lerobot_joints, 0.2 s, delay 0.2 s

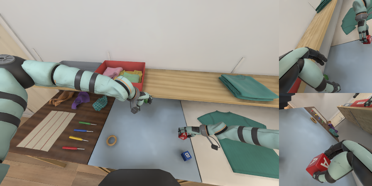R joints 44 78 -89 97 -13 31 48, 365 -289 78, 9 26 -96, 34 90 28, 35, tips 13 13 104, 18 60 105, 4 60 105. L joints 99 47 -91 118 73 -51 71, 418 -27 312, 5 -5 -100, -63 78 -7, 60, tips 13 -3 104, 18 -76 105, 4 -75 105. Torso joints 323. Base. Head 0 40. Camera 105 -2 699, 73 0 -68, 0 -100 0
{"right_j1.pos": 44.4, "right_j2.pos": 78.3, "right_j3.pos": -88.5, "right_j4.pos": 97.2, "right_j5.pos": -12.8, "right_j6.pos": 30.9, "right_j7.pos": 48.5, "right_grip.pos": 43, "right_thumb_x.pos": 13.2, "right_thumb_y.pos": 13.0, "right_thumb_z.pos": 104.4, "right_index_x.pos": 17.6, "right_index_y.pos": 60.1, "right_index_z.pos": 105.1, "right_middle_x.pos": 3.7, "right_middle_y.pos": 60.3, "right_middle_z.pos": 105.1, "left_j1.pos": 99.1, "left_j2.pos": 46.8, "left_j3.pos": -91.1, "left_j4.pos": 117.7, "left_j5.pos": 73.5, "left_j6.pos": -50.7, "left_j7.pos": 71.1, "left_grip.pos": 74, "left_thumb_x.pos": 12.8, "left_thumb_y.pos": -3.5, "left_thumb_z.pos": 104.3, "left_index_x.pos": 17.5, "left_index_y.pos": -75.7, "left_index_z.pos": 105.2, "left_middle_x.pos": 3.5, "left_middle_y.pos": -75.5, "left_middle_z.pos": 105.3, "t1.pos": 323.3, "forward.pos": 0.0, "left.pos": 0.0, "turn_left.pos": 0.0, "pan.pos": 0.0, "tilt.pos": 40.1}

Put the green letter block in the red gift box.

{"right_j1.pos": 49.3, "right_j2.pos": 85.9, "right_j3.pos": -88.8, "right_j4.pos": 105.9, "right_j5.pos": -14.2, "right_j6.pos": 29.4, "right_j7.pos": 53.3, "right_grip.pos": 25, "right_thumb_x.pos": 14.7, "right_thumb_y.pos": 33.6, "right_thumb_z.pos": 100.3, "right_index_x.pos": 17.1, "right_index_y.pos": 47.5, "right_index_z.pos": 102.1, "right_middle_x.pos": 4.0, "right_middle_y.pos": 52.8, "right_middle_z.pos": 103.0, "left_j1.pos": 99.4, "left_j2.pos": 47.7, "left_j3.pos": -88.9, "left_j4.pos": 120.1, "left_j5.pos": 73.0, "left_j6.pos": -53.8, "left_j7.pos": 73.2, "left_grip.pos": 74, "left_thumb_x.pos": 12.8, "left_thumb_y.pos": -3.2, "left_thumb_z.pos": 104.3, "left_index_x.pos": 17.5, "left_index_y.pos": -75.9, "left_index_z.pos": 105.2, "left_middle_x.pos": 3.6, "left_middle_y.pos": -75.7, "left_middle_z.pos": 105.3, "t1.pos": 282.5, "forward.pos": 0.2, "left.pos": 0.1, "turn_left.pos": 0.0, "pan.pos": 0.1, "tilt.pos": 40.0}
